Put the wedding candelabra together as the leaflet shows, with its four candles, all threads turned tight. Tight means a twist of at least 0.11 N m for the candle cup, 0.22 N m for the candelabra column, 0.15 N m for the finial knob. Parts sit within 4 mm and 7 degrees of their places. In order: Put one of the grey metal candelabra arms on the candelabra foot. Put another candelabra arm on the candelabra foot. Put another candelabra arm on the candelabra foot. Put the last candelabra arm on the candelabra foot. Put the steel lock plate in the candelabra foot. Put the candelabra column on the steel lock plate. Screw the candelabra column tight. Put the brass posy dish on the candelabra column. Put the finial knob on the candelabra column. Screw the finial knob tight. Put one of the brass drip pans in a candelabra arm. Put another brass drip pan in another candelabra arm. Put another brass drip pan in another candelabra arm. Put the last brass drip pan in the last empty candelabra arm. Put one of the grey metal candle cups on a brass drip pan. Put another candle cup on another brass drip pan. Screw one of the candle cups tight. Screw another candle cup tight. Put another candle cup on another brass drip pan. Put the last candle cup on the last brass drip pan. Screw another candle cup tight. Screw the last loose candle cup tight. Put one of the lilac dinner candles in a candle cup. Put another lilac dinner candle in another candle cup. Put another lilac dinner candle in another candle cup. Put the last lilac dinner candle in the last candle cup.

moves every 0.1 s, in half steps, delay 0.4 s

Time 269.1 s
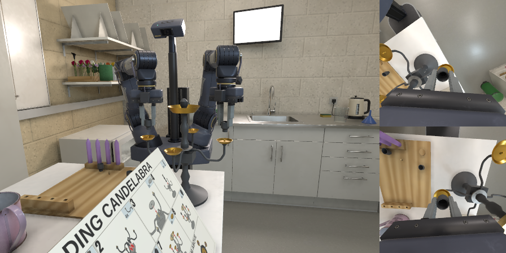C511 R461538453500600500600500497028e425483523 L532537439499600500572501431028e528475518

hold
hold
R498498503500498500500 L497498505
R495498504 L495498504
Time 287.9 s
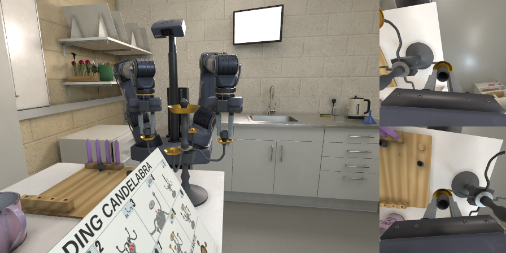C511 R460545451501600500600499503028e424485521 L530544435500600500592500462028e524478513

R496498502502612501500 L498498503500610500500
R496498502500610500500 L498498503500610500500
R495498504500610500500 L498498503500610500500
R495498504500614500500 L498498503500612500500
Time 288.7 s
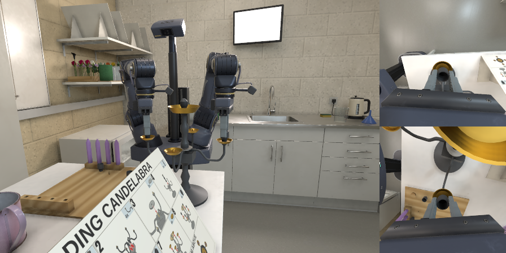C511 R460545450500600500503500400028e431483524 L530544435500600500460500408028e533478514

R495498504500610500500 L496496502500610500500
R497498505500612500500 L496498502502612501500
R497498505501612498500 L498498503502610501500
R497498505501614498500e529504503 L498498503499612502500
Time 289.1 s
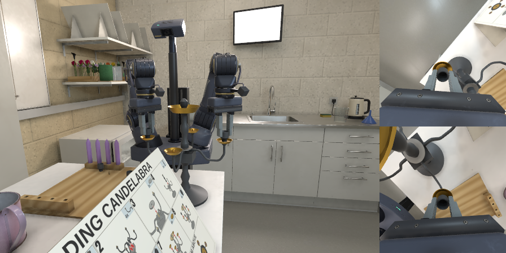C511 R460545450500600500427500431028e436483526 L530544435500600500405500467028e536479514

R497496505501612498500 L497498505499610502500
R497496505500610500500 L497498505500608500500
R497496505500612500500 L495498504501610498500
R497496505501612498500 L495498504500612500500
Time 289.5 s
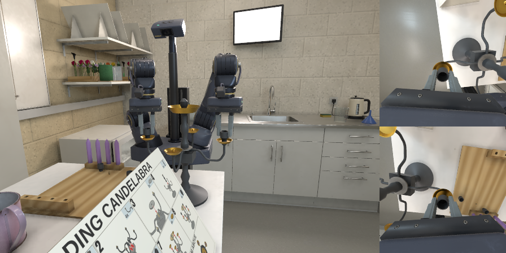C511 R460545450500600500400500507028e440483527 L530544435501600500412500548028e540480513

R498496503501610498500 L495498504502610501500
R498496503500610500500 L497498505500610500500
R498496503500610500500 L497498505500610500500
R498496503500612500500e532514500 L496498502502612501500
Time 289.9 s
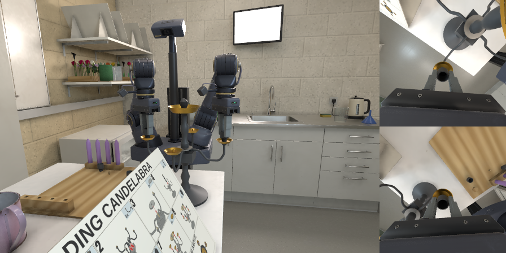C511 R460545450500600500438500579028e446483528 L530544435500600500476500597028e543481513

R498496503500604500510 L496498502502604501511
R498496503500566500500 L498498503499566502500
R498496503500524500500 L497498505499524502500
hold
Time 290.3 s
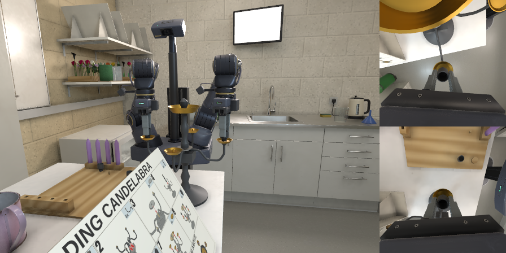C511 R460545451501600500515500599028e451485529 L530544435501600500555500584028e546483512

L499498502
hold
R498500503500494500500 L499498502500492500500
R498500503500462500500 L498498503500456500500
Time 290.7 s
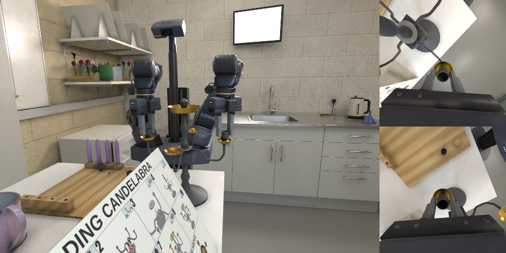C511 R460545451501600499561500579038e455486530 L529544435500600500588500547039e548484512

R498498503500428500500 L498498503500416500500
R498498503500412500500 L498498503500398500500
R498498503500412500500 L498498503500396500500
R499498502500410500500 L498498503500394500500
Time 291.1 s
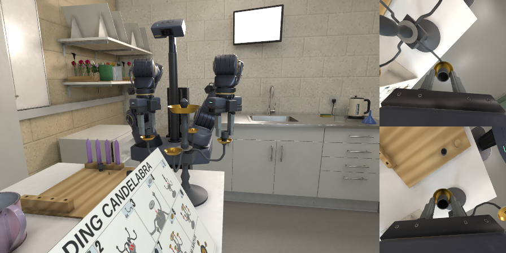C511 R460545451500600500560500580038e455486529 L529544435500600500587500549039e548484512

R499500502499412502500 L498496503501396498500
R498500503498412499500 L499498502501396498500
R498498503498410499500 L499498502500392500500
R496498502500412500500e487500494 L498498503500394500500
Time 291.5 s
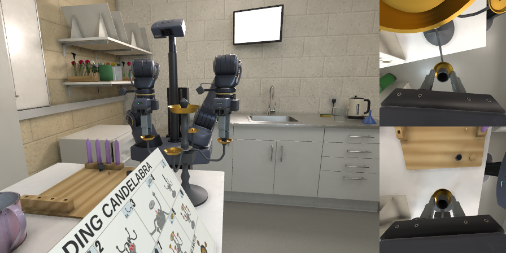C511 R460545451500600500504500600038e450485529 L529544435499600500535500593039e545482512

R499498504500410500500 L498498503500394500500
R498498503500412500500 L499498502498396499500
R498498503500410500500 L498498503500394500500
R499498502500412500500 L498498503500396500500
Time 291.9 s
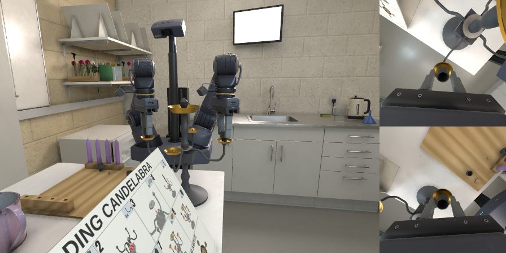C511 R460545451500600500442501581038e446483528 L530544435500600500459500591039e542481513

R499500502500412500500 L498498503500396500500
R498500503500410500500 L498498503500394500500
R498498503498412499500 L498498503500396500500
R498498503498410499500 L499498502500394500500
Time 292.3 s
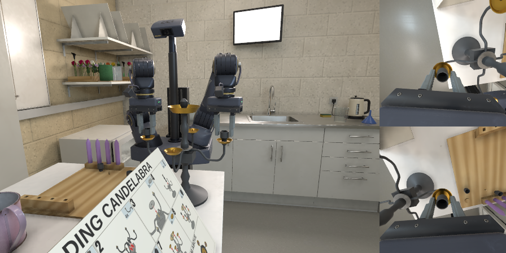C511 R460545451500600500404500527038e442483527 L529544435500600500406500534039e539480513

R498498503499412502500 L499498502500394500500
R500498503499410502500 L499498502500392500500
R499498502500412500500e490504493 L499498504500396500500
R498500503500412500500 L498496503500396500500
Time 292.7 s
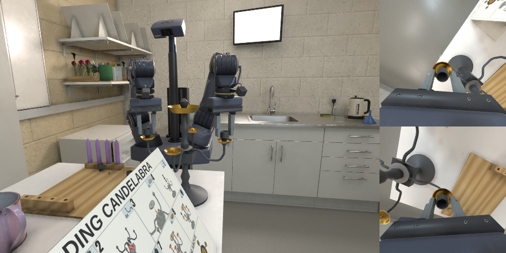C511 R460545451500600500408500461038e438482526 L529544435500600500410500457039e536479513

R498500503500410500500 L498498503500396500500
R498498503500412500500 L499498502498396499500
R499498502498416499500 L498498503498400499500
R498498503498448499500 L499498504500438500500
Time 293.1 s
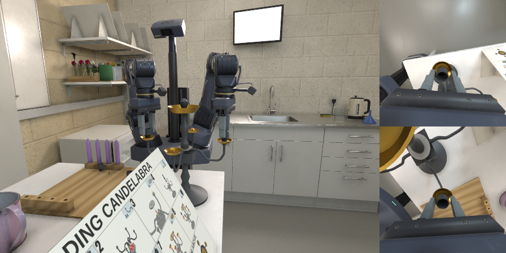C511 R460545450500600500452500412038e434483525 L529544435500600500467500405039e532478513

R499498504500482500500 L500498503500480500500
R500498503
R499498502500502500482 L498498503500500500481
L498498503
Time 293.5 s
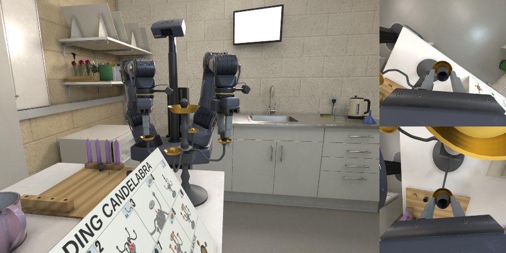C511 R460545450500600500516500401038e431483524 L529544435500600500543500410039e528478514

hold
hold
R499500504
hold
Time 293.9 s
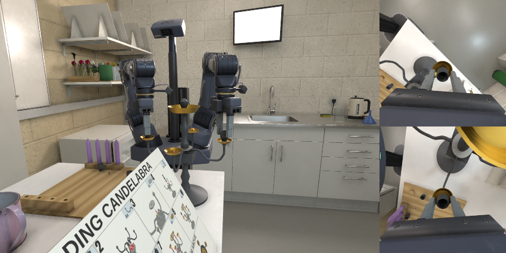C511 R460545450500600500523500403038e430483524 L530544435500600500551500414039e527478514

hold
R499500504500500500490
L498498503500500500490
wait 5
R499500504500540500500 L498498503500546500500
R499500504500582500500 L498498503500592500500
R499500504500598500500 L498498503500610500500
R500500503500598500500 L499498502500610500500
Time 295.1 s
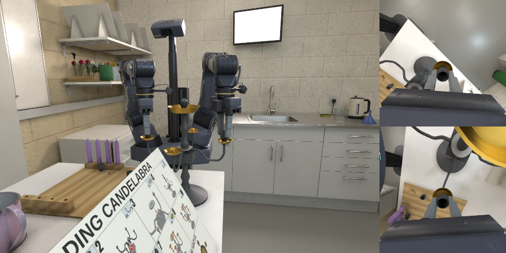C511 R460545450500600500523500403028e430483524 L529544435500600500551500414028e527478514

R499500502500598500500 L499498502500610500500
R499500502501600498500e527502504 L499498502500612500500
R499500502501600498500 L499498502499612502500
R499500502500598500500 L499498502499608502500
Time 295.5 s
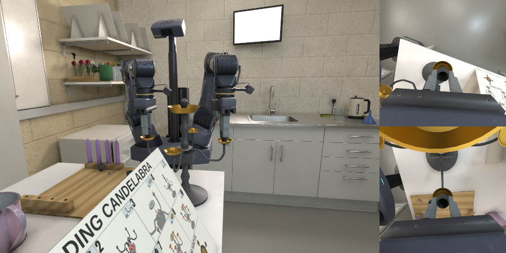C511 R460545451500600500475500403028e432482525 L529544435500600500499500400028e530478514

R497498500501600498500 L499498502500610500500
R497498500501600498500 L498496503500610500500
R497498500500600500500 L498496503500612500500
R497498500500600500500 L498498503500612500500
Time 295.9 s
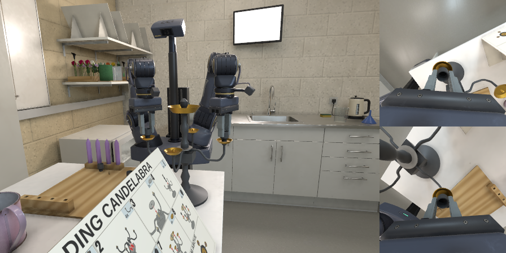C511 R460545451500600500417500445028e438482526 L529544435500600500426500432028e534479513

R496498499500598500500 L498498503502608501500
R494498501500596500500 L496498502502606501500
R494498501500588500500 L496498502502596501500
R494498501500576500500 L496498502500578503500
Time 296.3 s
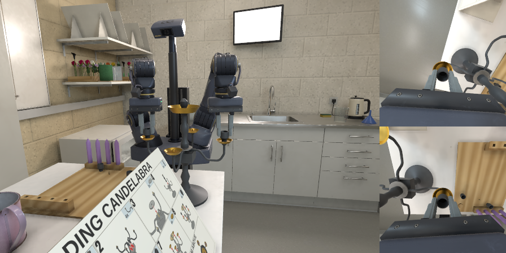C511 R460545451500600500401500517028e442482527 L530544435501600500400501509028e538480513

R494498501500572500500e520508499 L497498505500570503500
R494498501500570500500 L497496505500570500500
R493498503500572500500 L497496505500572500500
R493498503500566500500 L495498504502566501500
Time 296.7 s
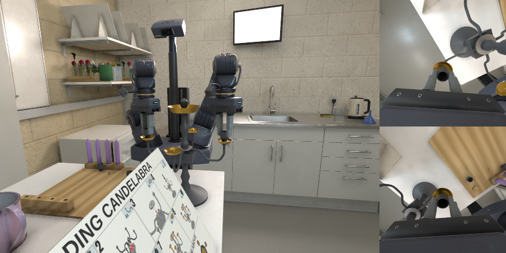C511 R461545451500600500436500577028e446483528 L530544435501600500436501577028e541481513

R493498503500544500500 L497498505502544501500
L497498505
hold
hold
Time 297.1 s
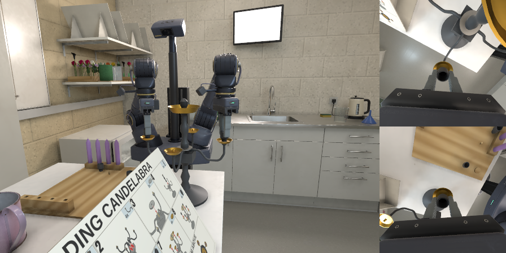C511 R461545451500600500483500599028e450484529 L530544435501600500483501598028e543481513

R493498503500502500513 L497498505500502500513
hold
hold
hold
hold
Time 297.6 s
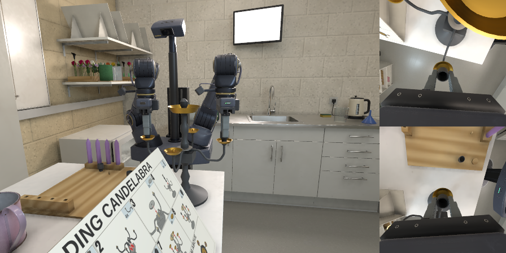C511 R461545451500600500502500600028e451484529 L530544435500600500501500600028e544482513

hold
R500494503 L500492503
R499482504 L498480503
R498466503 L495468507
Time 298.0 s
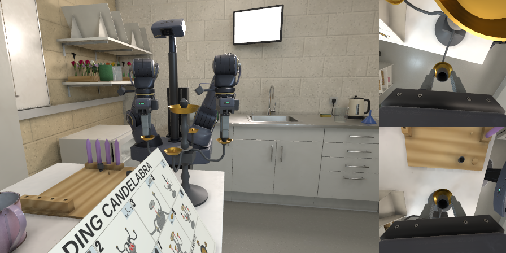C511 R460545451500600500502500600041e450484529 L529544435500600499502501600041e544481513

R498450503 L492460514
R497444505498494499506 L486464534500500500506
R495446507500486497500 L477474562
R485460514500480497500 L465484585
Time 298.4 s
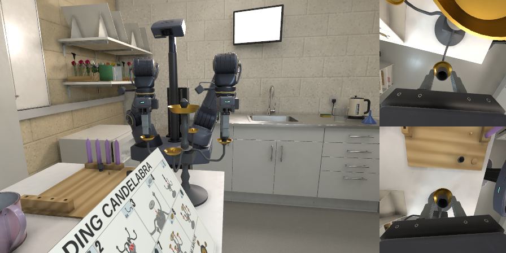C511 R460544451500600500502500600041e450484529 L529543435500600500502500600041e544481513

R466488528500476497500 L460492596
R450516541501472496500 L459496601502502501500
R436536550501466496500e467462548 L457498604502504501500
R429548556502462497500 L458498602500506500500
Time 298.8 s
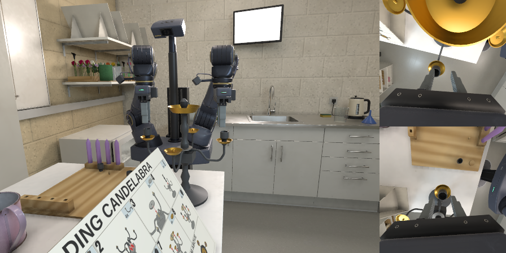C511 R460533451501600500498500600041e448484529 L527536442500600500502500600046e544478519

R428554557502460497500 L459498601501506498500
R429556556501460496500 L459498598503506500500
R429556556501460496500 L454500597502508501500
R431554557502460497500 L447506590500512500500
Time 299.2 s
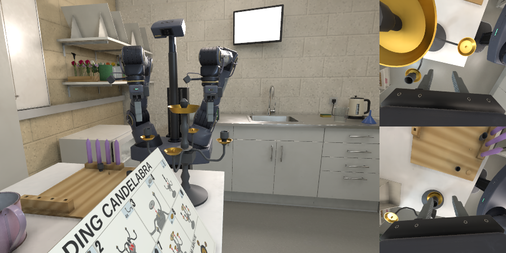C511 R450535458504600500476500597047e442477536 L518535463500600500503500600047e547471536

R427556559504458498500 L434516581500514500500
R428556557504460498500 L421526557502514501500
R429556556504460498500 L411536530502516501500
R429556556504460498500 L408544506502520501500
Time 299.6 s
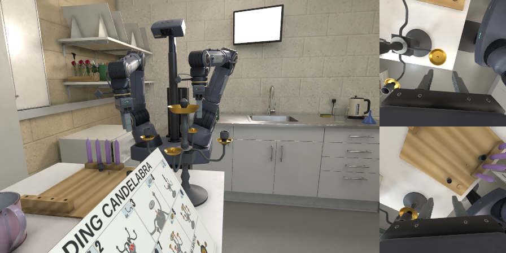C511 R435547470506600503449501586047e430471545 L509535484500600500509500600047e550469551

R429554556504460498500 L409546488502522501500
R428556557504460498500 L408548478500522500500
R429554556504460498500 L412548473499524502500
R432552555504460498500 L411548470499528502500
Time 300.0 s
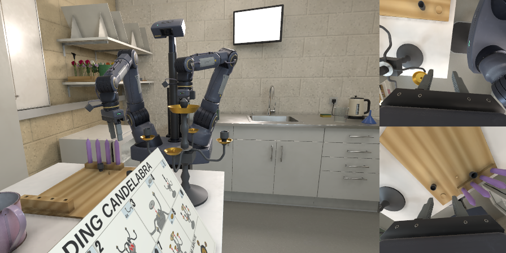C511 R419560482507599508425500566047e420469549 L492541496500600500520500598047e549469549

R441548549504464498500 L413548471499530502500
R454538538503472500500 L413550471499534502500
R468526529502482501500 L411550470499538502500
R484512516502490501500 L414550469499538502500
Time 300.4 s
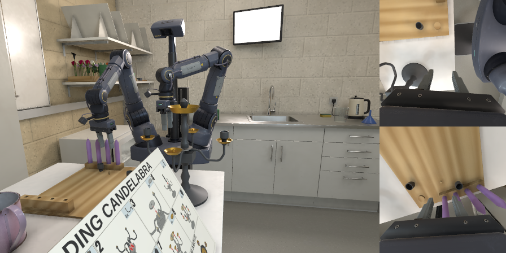C511 R404573494506599513408500540047e411469550 L472552492500600500536500593047e537471530

R494502508 L414554469499542502500
L425558472499542502500e434558441
L438560477499540502500
R502498501 L458554483499534502500
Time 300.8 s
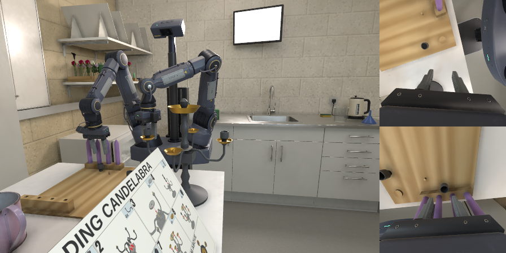C511 R393581502504599516402501520047e406470549 L453562485500600500558499581047e522478514

L479540492499524502500
L494524498499514502500
hold
hold
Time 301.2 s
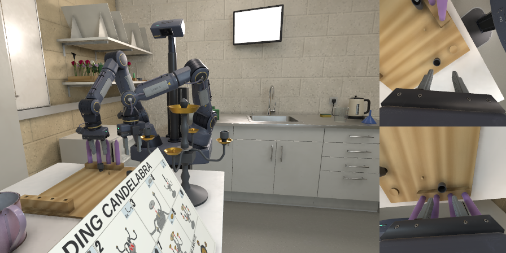C511 R392582503503599517402500518047e406471549 L437575480500600501580499560047e507489501

L503498500500500500500
hold
hold
hold
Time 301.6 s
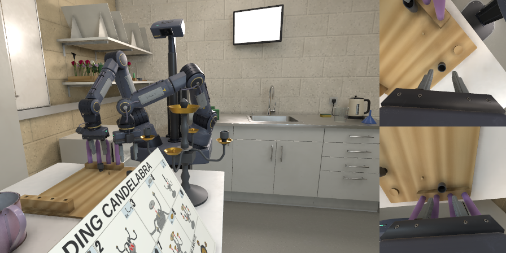C511 R392582503503599517402500518047e406471549 L433581478500600500587500550047e503493498

hold
R504498501 L504498501
hold
R504498501
Re509500494 L503500502
hold
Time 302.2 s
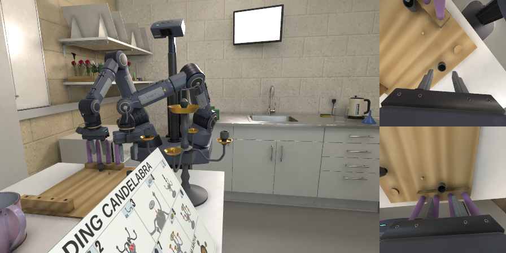C511 R392582503503599517402500518047e406471549 L434581478500600501587500550047e503493498

hold
hold
hold
hold
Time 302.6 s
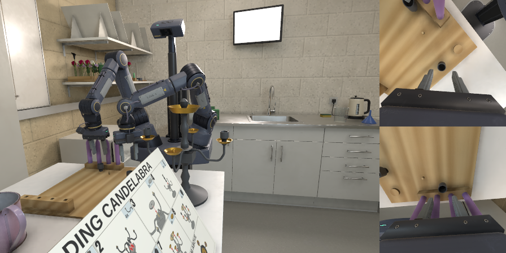C511 R392582503503599517402500518047e407471549 L434581478500600501587500550047e504493498

R502508501 L500508500
R500520500 L500520497
R500536497 L499536494
R500550497 L500550497498498499500
R500556500 L500558500
R500556503 L502558501499500502500
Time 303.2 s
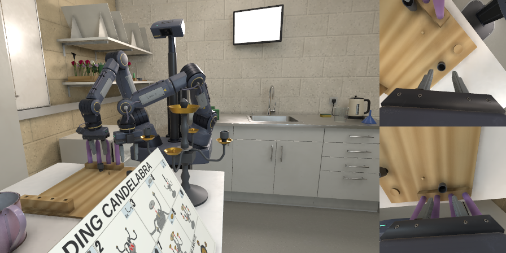C511 R392582503503599517402500518047e407471548 L434582478500600501587500550047e504493498

R500542503 L502544501
R502524501499500502500 L502526501
R502510501 L502510501
L503502502
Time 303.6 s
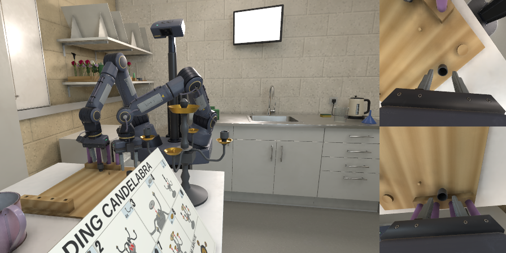C511 R392593502503599517402500518047e408474539 L433592477501600500586499550047e500498496

hold
R502498501500500500460 L502498501500500500460
R502498501500500500460 L502498501500500500460
R503498502500500500460 L500500503500500500460
